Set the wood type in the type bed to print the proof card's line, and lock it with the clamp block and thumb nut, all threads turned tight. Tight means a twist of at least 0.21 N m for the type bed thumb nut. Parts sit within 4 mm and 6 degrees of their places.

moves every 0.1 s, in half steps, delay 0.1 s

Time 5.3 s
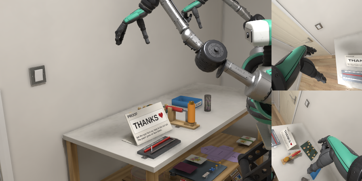C515 R564529678500600500401500517072t515488623i515605624m506544574r490540566l479539560e658532691 L493536579500600500598500482096t515512623i521394624m504394625r487393622l472396602e567547542

B533544546
B528538539
B523530531
B516520522
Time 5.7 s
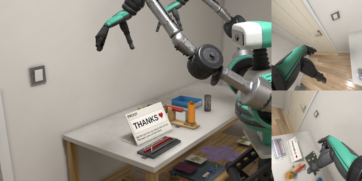C515 R537529652500600500400500505072t515488623i515606624m506544574r490540566l479539560e628532676 L479537544500600501600500494096t515512623i521394624m504394625r487393622l472396602e557547517

B508510511
hold
L508494512498500500500
hold
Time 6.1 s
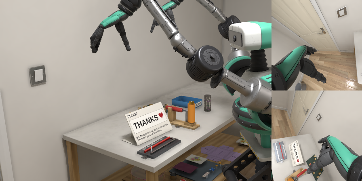C515 R532529646500600500400500502072t515488623i515606624m506544574r490540566l479539560e620532671 L477536537500600500600500497096t515512623i521394624m504394625r487393622l472396602e554547509

L500500498
hold
hold
hold
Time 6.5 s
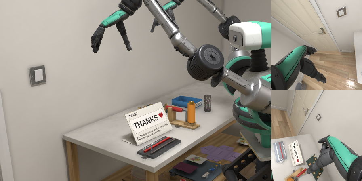C515 R532529646500600500400500502072t515488623i515606624m506544574r490540566l479539560e620532671 L477536537500600500600500497096t515512623i521394624m504394625r487393622l472396602e554547509

hold
hold
hold
E495505
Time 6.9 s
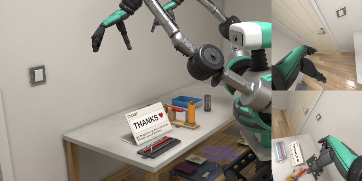C515 R532529646499600500400499502072t515488623i515606624m506544574r490540566l479539560e620532671 L478536538500600500600500497096t515512623i521394624m504394625r487393622l472396602e554547509

E474525
E442556
E407590
E383613
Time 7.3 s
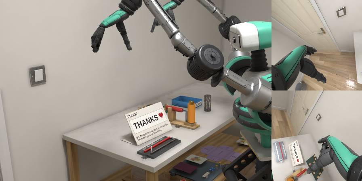C515 R532529646499600500400499502072t515488623i515606624m506544574r490540566l479539560e620532671 L477536537500600500600500497096t515512623i521394624m504394625r487393622l472396602e554547509

E375621
E387609
E417580
hold
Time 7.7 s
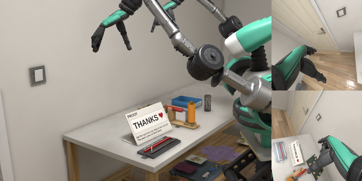C515 R532529646499600500400499502072t515488623i515606624m506544574r490540566l479539560e620532671 L477536537500600500600500497096t515512623i521394624m504394625r487393622l472396602e554547509

hold
hold
hold
hold
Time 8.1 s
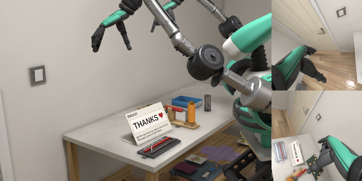C515 R532529646499600500400499502072t515488623i515606624m506544574r490540566l479539560e620532671 L477536537500600500600500497096t515512623i521394624m504394625r487393622l472396602e554547509

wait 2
R489512515500504500500t500505501i500495501 L515498484
R478526533500510500500t500511501i500490501 L529498466e492520446
R461548556500518500500t500512501i500488501 L543500449e492526424
R450564571500522500500t500513500i500487500 L549502444e498526422
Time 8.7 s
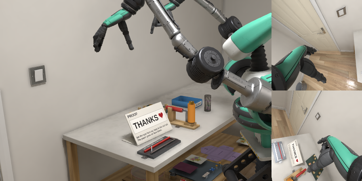C515 R530532649500600500400500505064t515493624i516600625m506544574r490540566l479539560e619533672 L480536535500600500600500497096t515512623i521394624m504394625r487393622l472396602e553549504

R441580584500526500500t500512500i500487500 L556500437e505524418
R438586590500526500500t500512500i500489500 L561498433e517516413
R439592588500526500500t500510500i500491500m500500499l500500499 L567500428e529506408
R441596584501526502500t500501500i500498500m500499500l501500500 L569500424e543502404
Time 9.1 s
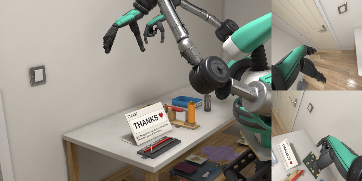C515 R519546664500600500402500522040t515509624i516583625m506544574r490540566l479539560e616537676 L491536523499600500600501497096t515512623i521394624m504394625r487393622l472396602e554553488

R442598580501526502500t500502500i500496500 L570500419e551500404
R444600579501524502500t501513499i501486499m500500498r500500498l500500499 L572496418e560496410
R445606577501524502500t500501500i499500500m500501500r500500501l500499500 L573498420e563500418
R447610576501524502500i499505500r500500501 L572500421e563506426
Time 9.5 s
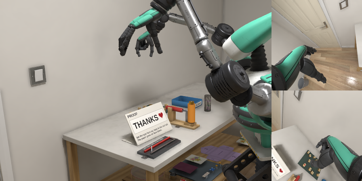C515 R509563679500600500407500536033t515513624i516578625m506543574r490540566l479539559e611542679 L503536510500600500600500497096t515512623i521394624m504394625r487393622l472396602e564554469

R449612572501522502500m500500501r500500501l500500501 L569498424500500500500e565508432
R453616568501520502500 L567498425e565506440
R458620561501520502500 L564498430e566506448
R460622557501518502500 L561500436e562506456
